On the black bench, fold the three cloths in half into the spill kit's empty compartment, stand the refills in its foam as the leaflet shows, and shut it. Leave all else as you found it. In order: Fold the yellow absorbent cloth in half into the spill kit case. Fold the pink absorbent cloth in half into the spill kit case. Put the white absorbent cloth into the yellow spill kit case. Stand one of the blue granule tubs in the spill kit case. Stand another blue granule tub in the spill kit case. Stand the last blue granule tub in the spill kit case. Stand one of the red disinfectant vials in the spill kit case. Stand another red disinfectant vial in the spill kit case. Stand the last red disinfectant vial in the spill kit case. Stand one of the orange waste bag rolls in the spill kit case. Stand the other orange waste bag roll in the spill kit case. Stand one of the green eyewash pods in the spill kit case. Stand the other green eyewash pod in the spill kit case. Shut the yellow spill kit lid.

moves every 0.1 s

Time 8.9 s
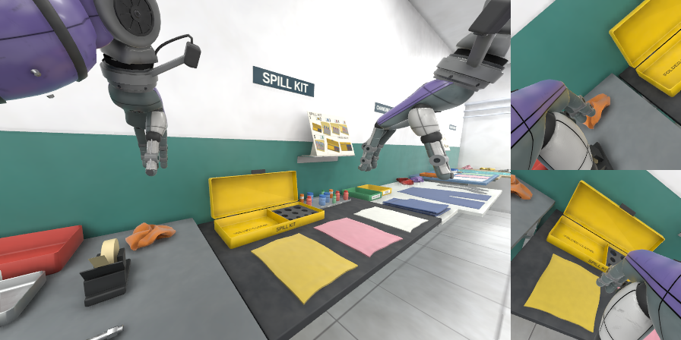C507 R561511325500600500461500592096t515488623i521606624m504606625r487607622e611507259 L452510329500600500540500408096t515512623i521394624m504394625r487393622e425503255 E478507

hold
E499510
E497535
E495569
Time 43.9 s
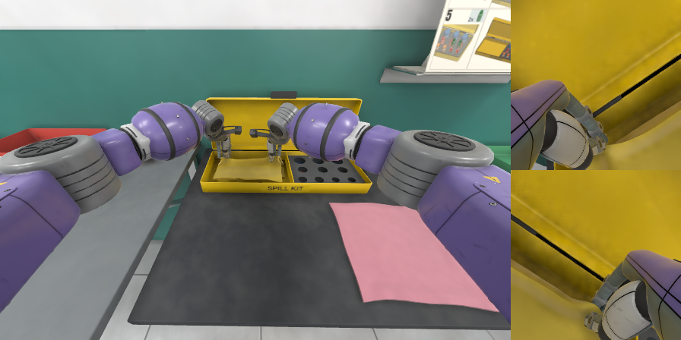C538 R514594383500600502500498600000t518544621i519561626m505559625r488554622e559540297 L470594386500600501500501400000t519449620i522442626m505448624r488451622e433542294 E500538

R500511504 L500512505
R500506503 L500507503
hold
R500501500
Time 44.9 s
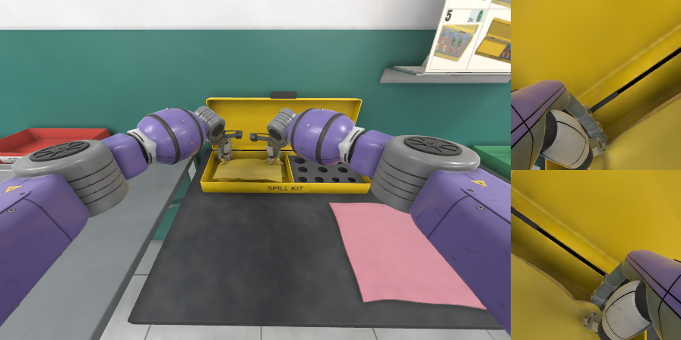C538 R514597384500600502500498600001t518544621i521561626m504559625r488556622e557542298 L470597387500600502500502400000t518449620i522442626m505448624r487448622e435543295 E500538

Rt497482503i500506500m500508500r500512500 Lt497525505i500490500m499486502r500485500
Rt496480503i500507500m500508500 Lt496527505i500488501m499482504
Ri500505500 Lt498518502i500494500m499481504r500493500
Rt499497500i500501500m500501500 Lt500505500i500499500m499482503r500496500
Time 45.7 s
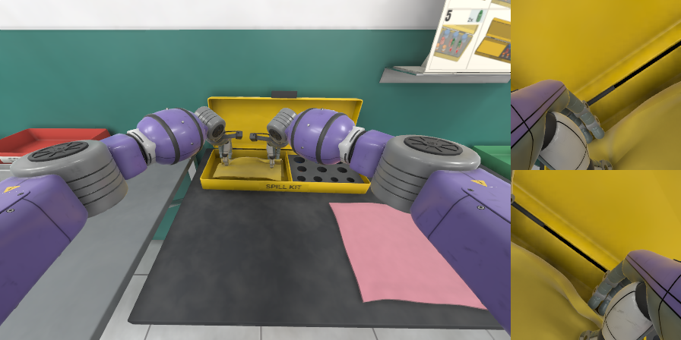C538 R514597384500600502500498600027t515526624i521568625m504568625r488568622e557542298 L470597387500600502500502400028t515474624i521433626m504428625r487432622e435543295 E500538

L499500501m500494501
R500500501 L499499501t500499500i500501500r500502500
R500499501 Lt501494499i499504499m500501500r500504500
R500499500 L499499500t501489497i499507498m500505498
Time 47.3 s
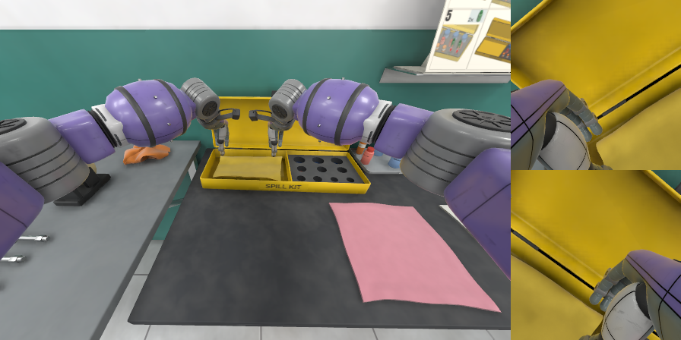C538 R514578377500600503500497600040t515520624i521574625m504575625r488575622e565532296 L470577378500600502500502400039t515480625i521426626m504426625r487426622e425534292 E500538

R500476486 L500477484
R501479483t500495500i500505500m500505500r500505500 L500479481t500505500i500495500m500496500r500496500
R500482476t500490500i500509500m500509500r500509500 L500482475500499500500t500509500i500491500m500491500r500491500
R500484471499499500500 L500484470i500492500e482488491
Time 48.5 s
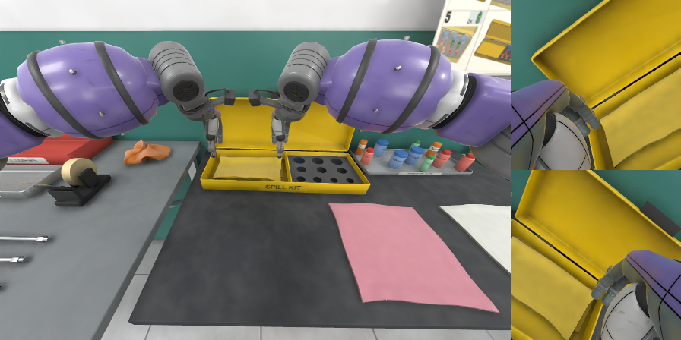C538 R514563354500600502498498600059t514510624i521583625m504583625r488584622e580523291 L470563354500600502502502400057t514489625i521417626m504417625r487416622e409526284 E500538

hold
hold
R500500500 B500498500
B500495500
L501500500 B499491500
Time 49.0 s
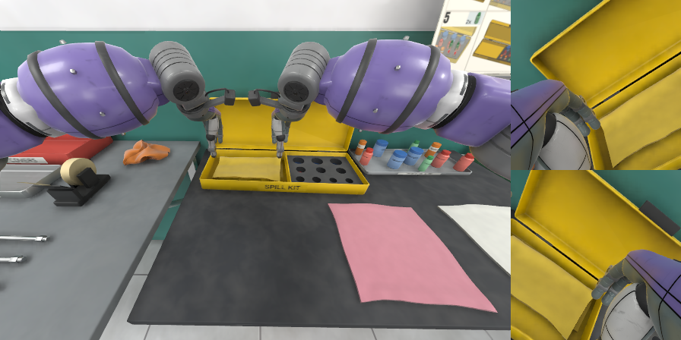C538 R514563354500600502498498600059t514510624i521583625m504583625r488584622e580523291 L470563354500600502502502400057t514489625i521417626m504417625r487416622e409526284 E500538

B499488500
B499484500
B499480500
B498477500
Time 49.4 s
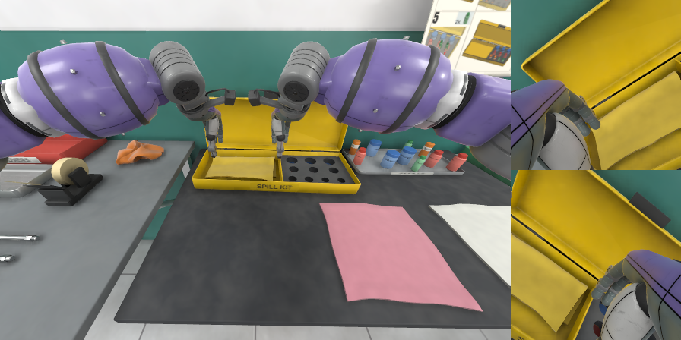C538 R514563354500600502498498600059t514510624i521583625m504583625r488584622e579523291 L470563354500600502502502400057t514489625i521417626m504417625r487416622e408526284 E500538

B498474500
B498471500
B498468500
B498466500
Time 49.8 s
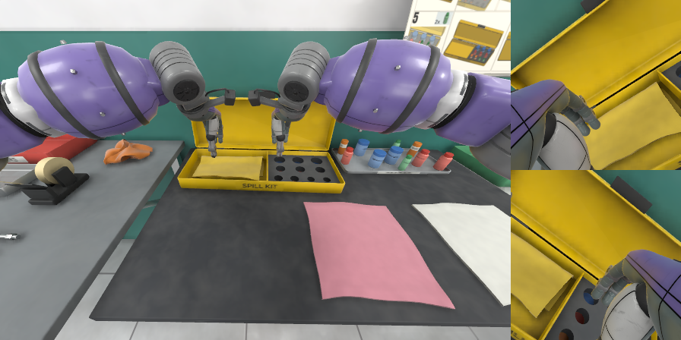C538 R514563354500600502498498600059t514510624i521583625m504583625r488584622e578523291 L470563354500600502502502400057t514489625i521417626m504417625r487416622e408526284 E500538

B498465500
B498464500
B497462500
B497461500
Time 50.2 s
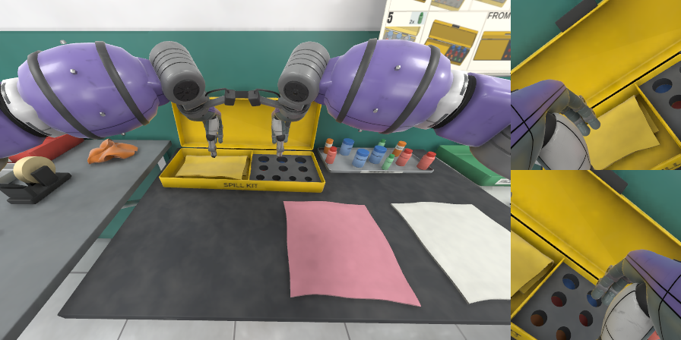C538 R514563354500600502498498600059t514510624i521583625m504583625r488584622e578523291 L470563354500600502502502400057t514489625i521417626m504417625r487416622e407526284 E500538

B497461500
B498461500
B498462500
B498462500
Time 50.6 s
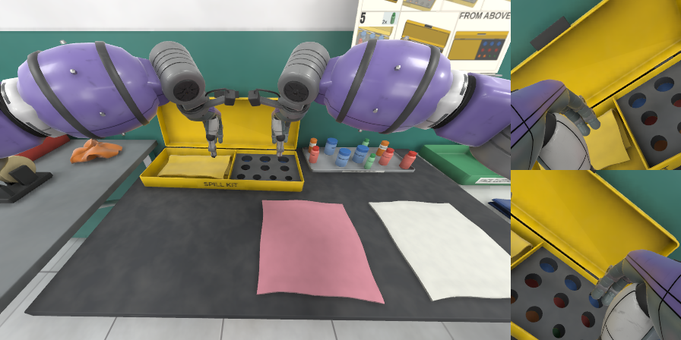C538 R514563354500600502498498600059t514510624i521583625m504583625r488584622e578523291 L470563354500600502502502400057t514489625i521417626m504417625r487416622e407526284 E500538

B497462500
B497464500
B498466500
B498468500
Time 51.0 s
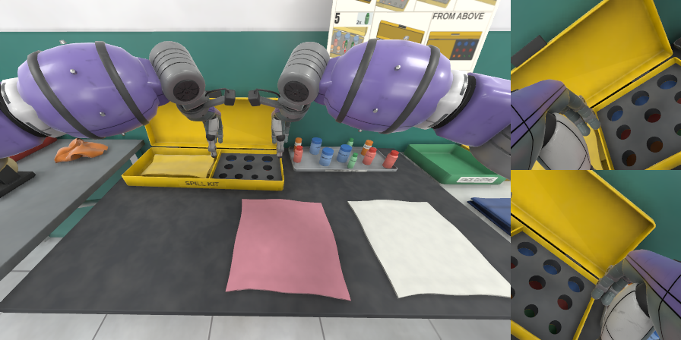C538 R514563354500600502498498600059t514510624i521583625m504583625r488584622e578523291 L470563354500600502502502400057t514489625i521417626m504417625r487416622e408526284 E500538

B498470500
B498472500
B498475500
B499479500
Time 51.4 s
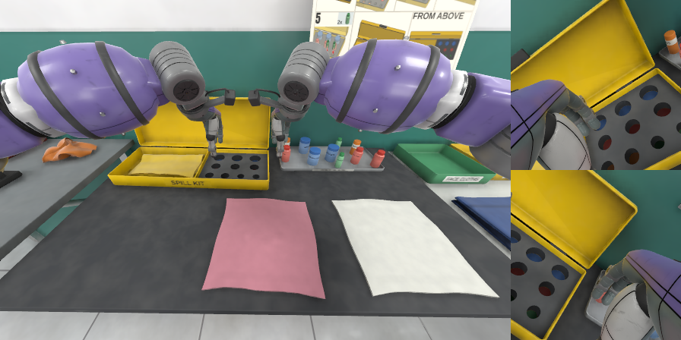C538 R514563354500600502498498600059t514510624i521583625m504583625r488584622e578523291 L470563354500600502502502400057t514489625i521417626m504417625r487416622e408526284 E500538

B499482500
B499484500
B499488500
B500492500
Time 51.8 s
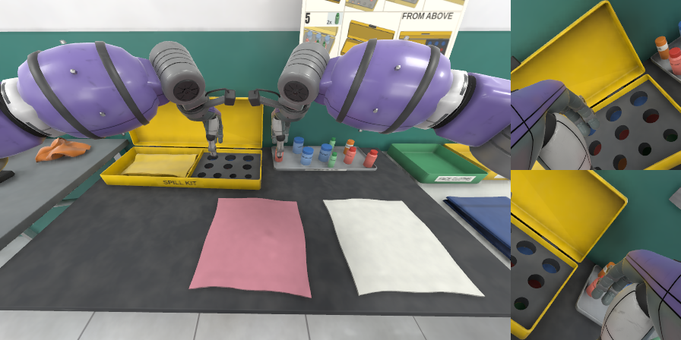C538 R514563354500600502498498600059t514510624i521583625m504583625r488584622e579523291 L470563354500600502502502400057t514489625i521417626m504417625r487416622e409526284 E500538

B500496500
hold
hold
hold
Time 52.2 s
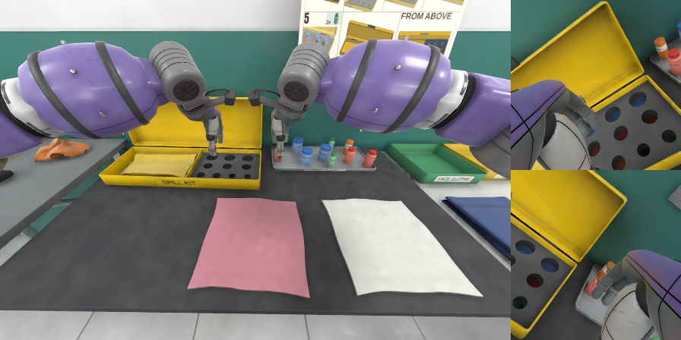C538 R514563354500600502498498600059t514510624i521583625m504583625r488584622e580523291 L470563354500600502502502400057t514489625i521417626m504417625r487416622e409526284 E500538

hold
R502509486500501500500t501499500i500501500m500501500r500501500 L502509487500501500500t501502500i500499500m500499500r500499500
R504517471 L504518473
R505520464500502500500t500499500r500501500 L505521467500502500500
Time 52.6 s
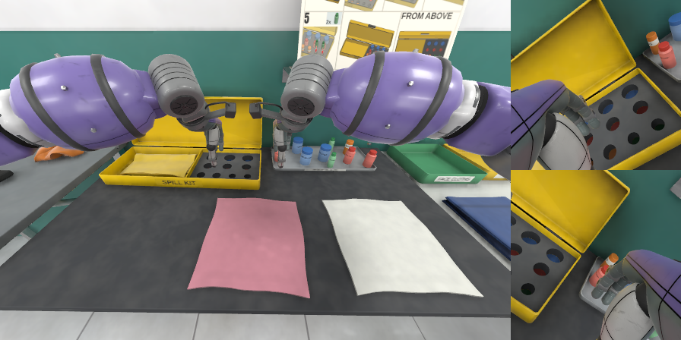C538 R515568346500600502499498600060t515509624i521584625m504584625r488584622e583525289 L471567346500600502501502400059t515491625i521416626m504416625r487416622e407527282 E500538

R505520464500502500500 L505521467
R505521466500502500500 L505521468499502500500
R505522465 L505521467499502500500
R505521465499502500500 L504521467499502500500
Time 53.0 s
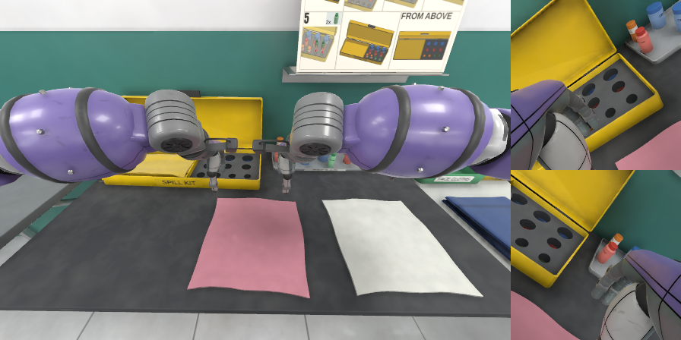C538 R518577331500600502502498600060t515509624i521584625m504584625r488585622e590528286 L474576332500600502498502400060t515491625i521416626m504416625r487416622e402531279 E500538

R505520465499502500500 L505521467
R504520465 L505522467499502500500
R504522466500502500500 L504522469
R503525471 L503525473500501500500
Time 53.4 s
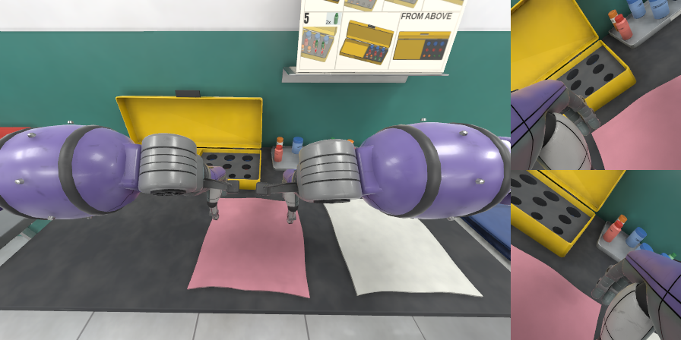C538 R519586317500600503505497600060t515509624i521584625m504584625r488585622e594533284 L476586319500600502496502400060t515491625i521416626m504416625r487416622e400536277 E500538

R501527477 L501527478
R500529480e500513500 L500529479e499513498
R500528482 L500528481
R500523488 L500523488
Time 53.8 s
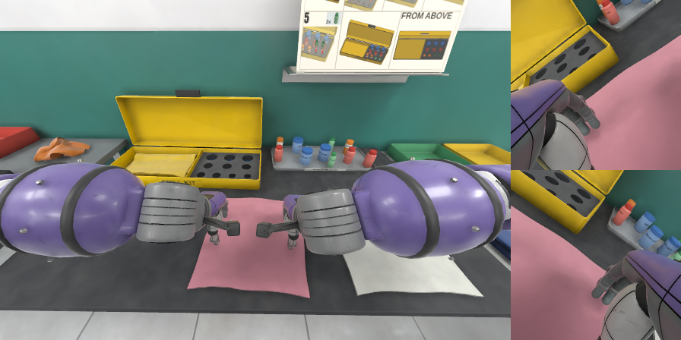C538 R520596309500600502505498600060t515509624i521584625m504584625r488585622e594539283 L476596311500600502495502400060t515491625i521416626m504416625r487416622e399542276 E500538

R500517495 L500517496
R500511500 L500511500
R500507501 L500506500
L500503500
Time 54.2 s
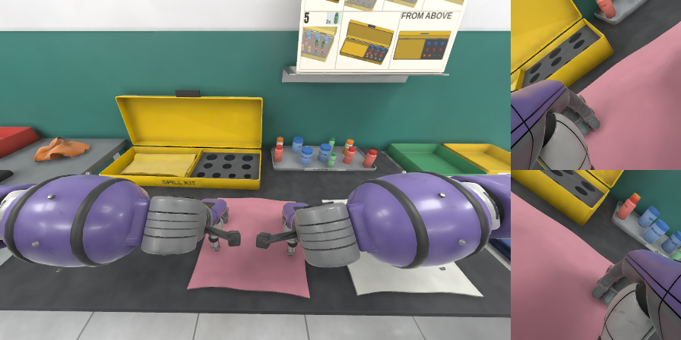C538 R520602308500600502505498600061t515509624i521584625m504584625r488585622e593542283 L476601310500600502495502400060t515491625i521416626m504416625r487416622e399545276 E500538

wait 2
R500501500t500501500 Lm500499500
Rt500503500i500498500m500498501r500498500 Lt500498500i500502500m500501500r500502500
Rt501508500i500496500m500498500r500494500 Lt500492500i500504500m500502500r500506500
R500501500t501516499i500492500m500496500 Lt501485499i500508500m500504500
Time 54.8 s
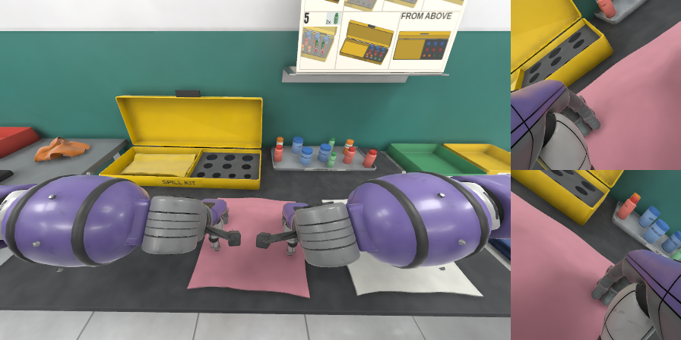C538 R520602308500600502505498600059t515510624i521583625m504584625r488582622e594543283 L476601310500600502495502400058t515490625i521418626m504416625r487418622e399545276 E500538

Rt501522497i500489499m500494499r500496500 Lt501479497i500511499m500506499r500504500
Ri500490499m500493499r500496500 Lt501480497i500511499m500508499r500504500
Rt500509499i500493499m500493500r500493500 Lt500489498m500508499r500507500
Rt500500501m500494500r500492500 L500501500t500498500m500506500r500508500
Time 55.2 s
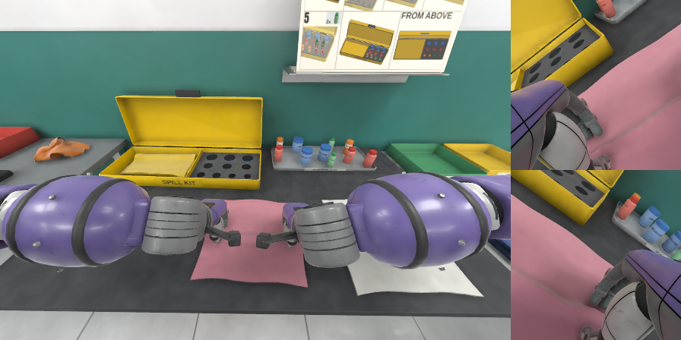C538 R520602308500600502505498600030t516530622i521572625m504577625r488575622e594543283 L476602310500600502495502400028t516469622i521429625m504424624r487425622e399545276 E500538

Lt500502501r500506500
Rt500495501i500501500m500499500r500499500 Lt499505502i500499500m500501501r500501500
Rt499490501i500505500m500502500r500505500 Lt499511502i500496501m500497501r500495500
Rt499487502i500507501m500504501r500508500 Lt499514502i500493501m500495501r500491500
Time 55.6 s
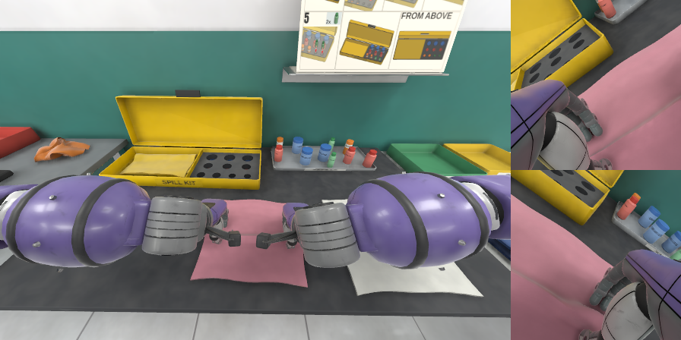C538 R520602308500600502505498600035t515524624i521574625m504575625r488574622e594543283 L476602310500600502495502400033t515474624i521428625m504426625r487427622e399545276 E500538

Rt499488501i500506501m500504501r500507500 Lt500513501i500493500
Rt500490501i500505501m500504501 Lt500511500i500493500m500495500
Rt500491500m500504500 Lt500510500
Rt500492500 Lt500509500m501497500
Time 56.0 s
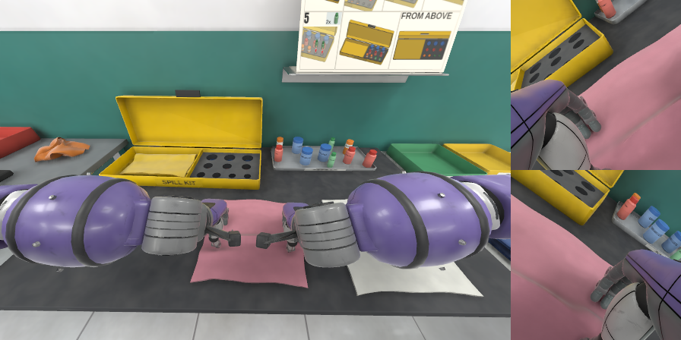C538 R520602308500600502505498600048t515516624i521579626m504578625r488579622e594542283 L476602310500600502495502400048t515484624i521421625m504421625r487421622e399545276 E500538

Rt500495500i500499500m500501500r500498500 Lt500503500i500501500m500501500r500502500
Rt500504500i500498500m500499500r500495500 Lt500493500i500503500r500505500
Rt500513499i500494499m500496500r500494500 Lt501485499i500507500m500503500
Rt501520497i500490498m500494499 Lt501478496i500511498m500505499
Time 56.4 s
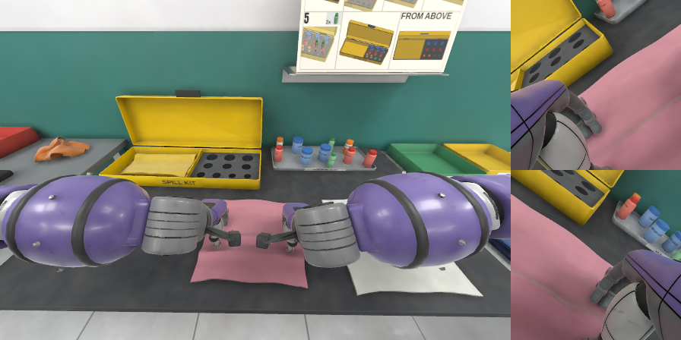C538 R520602308500600502505498600040t515521624i521575625m504577625r488574622e594543283 L476602310500600502495502400038t515477624i521425625m504423625r487426622e399545276 E500538

Rt501521496i500489498m500494499 Lt501480496i500511498m500506499r500503500
Rt501514497i500492499m500494499r500497500 Lt501489498m500507500r500505500
Rt500504500i500496500m500495500r500495500 Lt500499501i500502500m500505500r500505500
Rt500498501i500499500m500497500r500496500 Lt500503502m500503500
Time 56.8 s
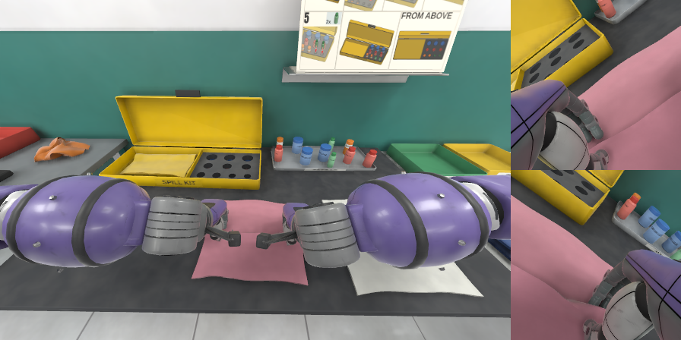C538 R520602308500600502505498600017t516537621i521566624m504571624r488569622e594543283 L476602310500600502495502400018t516464622i521434624m504428625r487431622e399545276 E500538

Rt499492502i500502501m500499500r500500499 Lt499508502i500497501m500501500r500499500
Rt499487502i500505501m500501500r500504500 Lt499513502i500495501m500500501r500497500
Rt499487502i500506501m500502501 Lt499513502i500495501r500496500
Rt499489502i500505501 Lt499511501i500495501
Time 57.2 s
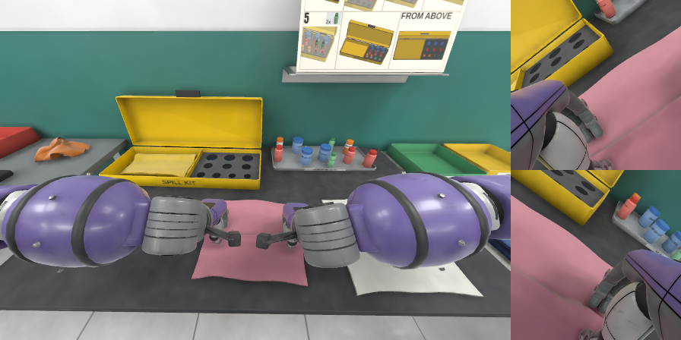C538 R520602308500600502505498600030t515526623i521570625m504571625r488572622e594543283 L476602310500600502495502400031t515475624i521430625m504428626r487428622e399545276 E500538

Rt500491502i500504501m500502501r500501500 Lt500509501
Rt500497501i500500501m500499500r500499500 Lt500505501i500499501m500502500r500502500
Ri500499500 Lt500501500m500502499r500503500
Rm500498500 Lt500492499i500503499m500503499r500506500
